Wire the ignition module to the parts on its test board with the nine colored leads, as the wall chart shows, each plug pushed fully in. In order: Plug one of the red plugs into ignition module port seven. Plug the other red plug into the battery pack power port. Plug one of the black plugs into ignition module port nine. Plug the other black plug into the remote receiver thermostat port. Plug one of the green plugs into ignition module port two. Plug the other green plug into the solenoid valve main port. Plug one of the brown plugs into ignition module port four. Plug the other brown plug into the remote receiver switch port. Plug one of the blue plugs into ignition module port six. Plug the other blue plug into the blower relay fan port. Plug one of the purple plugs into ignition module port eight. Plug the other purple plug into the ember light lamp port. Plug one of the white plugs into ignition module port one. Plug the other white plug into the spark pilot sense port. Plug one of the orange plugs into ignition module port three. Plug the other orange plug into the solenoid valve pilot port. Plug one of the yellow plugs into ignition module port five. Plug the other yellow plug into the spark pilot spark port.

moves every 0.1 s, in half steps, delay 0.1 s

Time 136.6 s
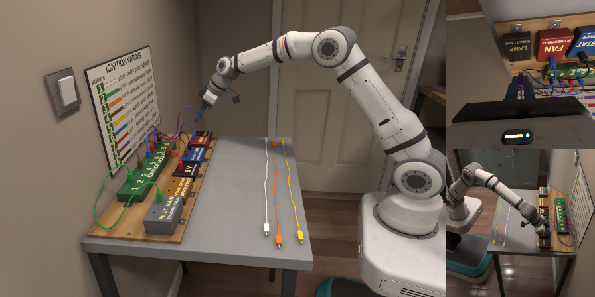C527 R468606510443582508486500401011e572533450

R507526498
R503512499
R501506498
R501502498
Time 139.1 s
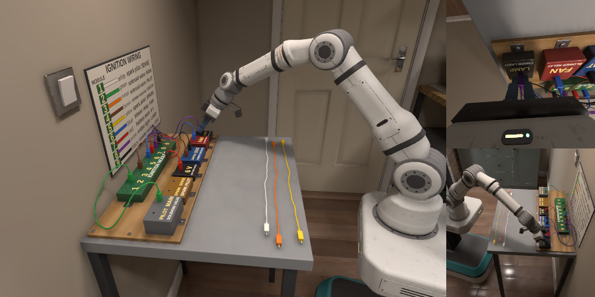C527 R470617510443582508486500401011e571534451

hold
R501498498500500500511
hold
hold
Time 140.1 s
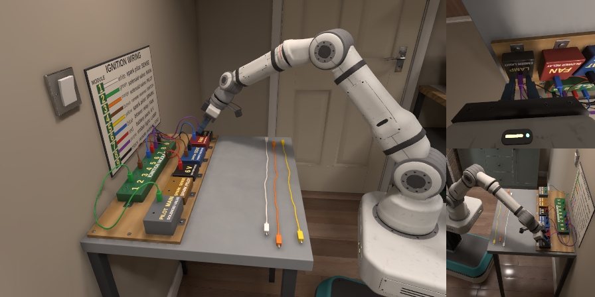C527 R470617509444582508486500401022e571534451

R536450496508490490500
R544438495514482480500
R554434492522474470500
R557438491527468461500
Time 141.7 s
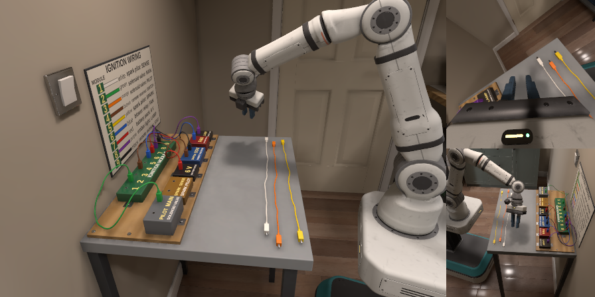C527 R520598495513580559584523450022e590515425

R550552486527468461500
R544554495523474468500
R534554506514484480500
R525550513509492488500
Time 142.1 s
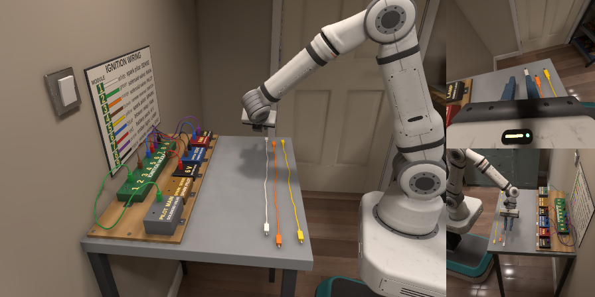C527 R531609492517561577597505475022e588515422

R516536514504496495500
R507522509
R502510505
R500504504
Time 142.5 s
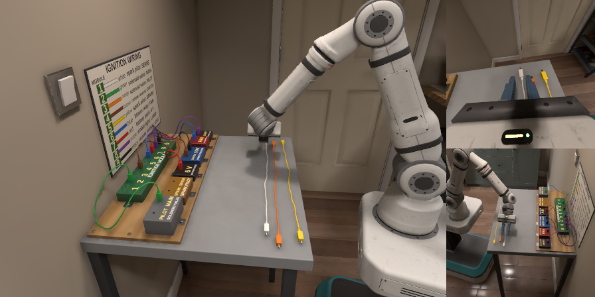C527 R535617494516557580598500480022e585517424

hold
hold
hold
R502502507
R505506517
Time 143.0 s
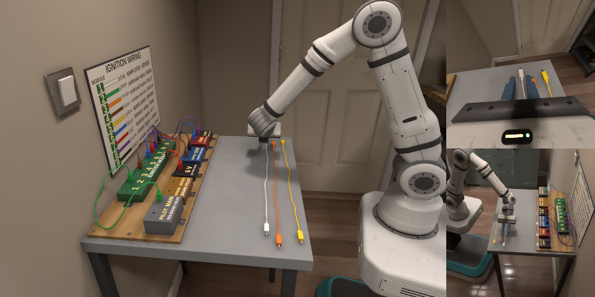C527 R535618495516557580598500480022e584517425

R507514528
R507518534500502500500
R507522532
R507524526
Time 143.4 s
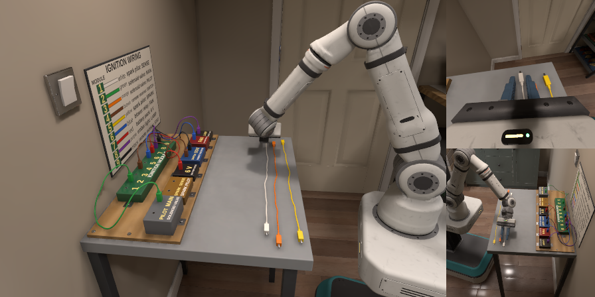C527 R536620500517557580598500479022e582518428

R505524517
R501522509
R499516502
R502510501
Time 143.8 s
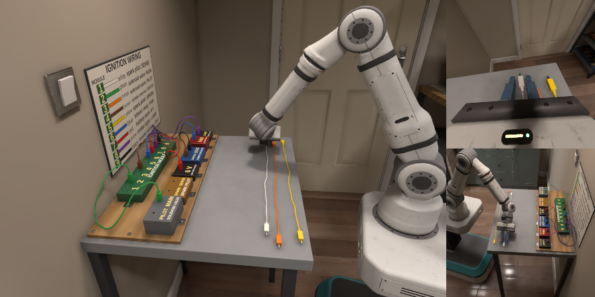C527 R537626505517557580598500479022e579520431

hold
R500504500
R500504500498500499478
hold
hold
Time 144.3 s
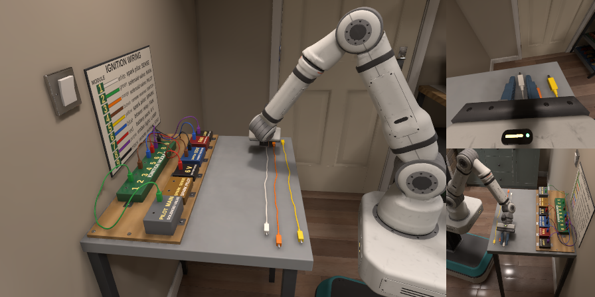C527 R537626505517557580598501479022e579521432

hold
hold
hold
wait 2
R503488497498502499500
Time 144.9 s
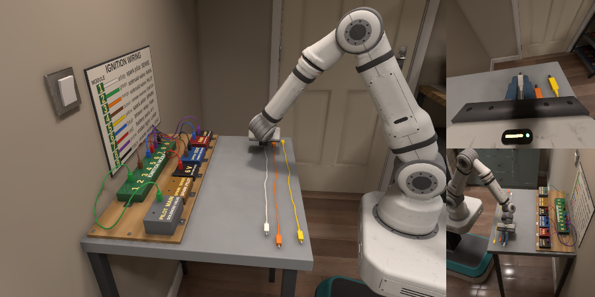C527 R536626505517557580598501479011e579521432

R503468492495504502500
R498436489492508510500
R494414483489514517500
R483404472485520522500
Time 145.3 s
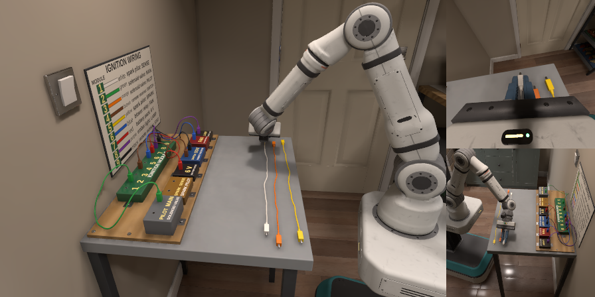C527 R536619503518560578597503476011e584518429

R470406461482522525500
R452420450480522527500
R437438440479524528500
R422460433479524528500
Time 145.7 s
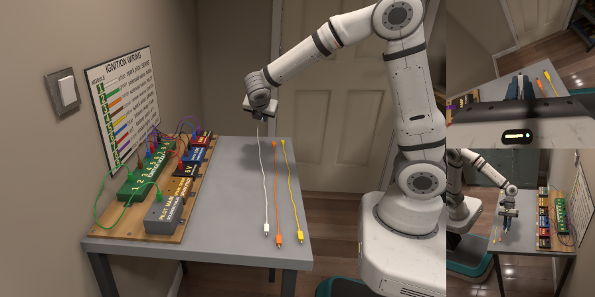C527 R530600495516573566590516460011e594513422

R416476428481524529500
R411484424481524529500
R409488424478524530500
R407490423478524530500
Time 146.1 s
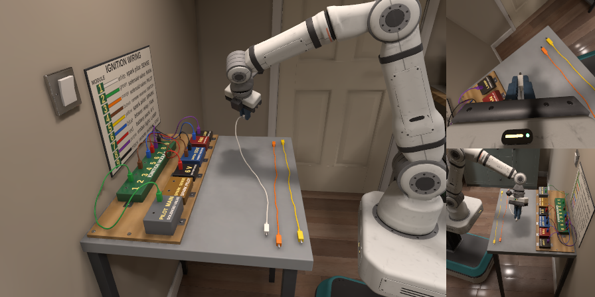C527 R512593480510585552576527441011e589514421

R409492424478524530500
R407492423480524531500
R406492425480526531500
R407490423479526528500
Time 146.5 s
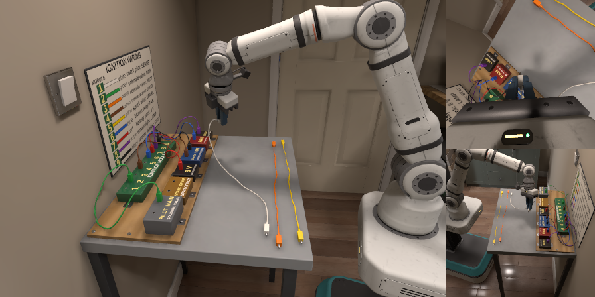C527 R492590462498593537557532424011e581517419

R407490423478524530500
R407492423480524531500
R408492426480524531500
R406492425480526531500
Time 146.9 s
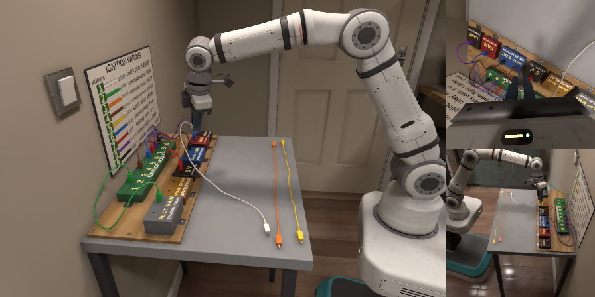C527 R471588445482596524534529410011e573522417

R406492425478526530500
R407492423478524530500
R408496426480524531500
R412512431480526531500
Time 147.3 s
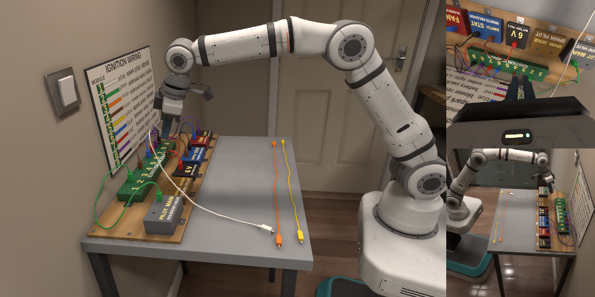C527 R451585428465593513511518402011e564527413

R421534441481524529500
R441562457484520526500
R462582475486516520500
R476582489491510514500
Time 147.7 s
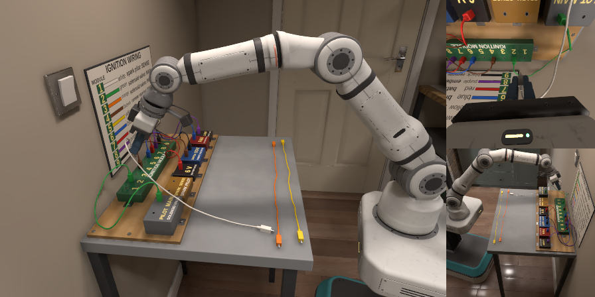C527 R435592415448585508492505400011e557533410

R483574500497506508500
R480556503
R475540506500500500500
R476526506
